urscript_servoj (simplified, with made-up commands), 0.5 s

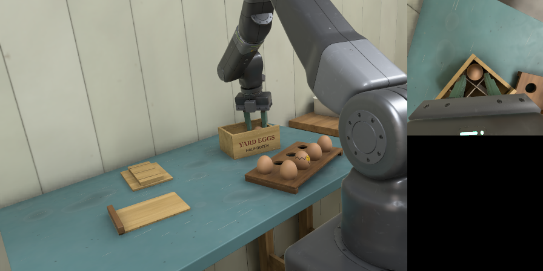R joints 19 59 63 -10 50 48, 657 -305 66, 10 -18 -98, -88 -48 0, 43. Torso joints 515. Base. Camera -143 460 405, 79 -53 -30, -59 -80 -11
servoj([0.3307, 1.0304, 1.0997, -0.1786, 0.8667, 0.8444])
rq_move(156)
set_torso([0.515])
set_base([0.000, 0.000, 0.0000])

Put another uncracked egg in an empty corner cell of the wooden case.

servoj([0.3133, 0.8769, 1.2296, -0.1291, 0.8974, 0.5607])
rq_move(144)
set_base([0.000, 0.000, -0.0001])
